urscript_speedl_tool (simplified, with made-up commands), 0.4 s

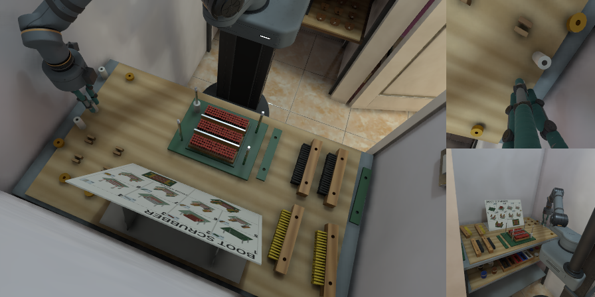R -381 788 500, 0 100 1, -67 1 -74, 19. Base. Camera 838, 5 91 41, 100 -5 0

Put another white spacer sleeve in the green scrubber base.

speedl(in_tool([0.106, -0.042, -0.099, 0.00, 0.00, 0.00]), a=5)
rq_move(254)
set_base([0.000, 0.000, 0.000])
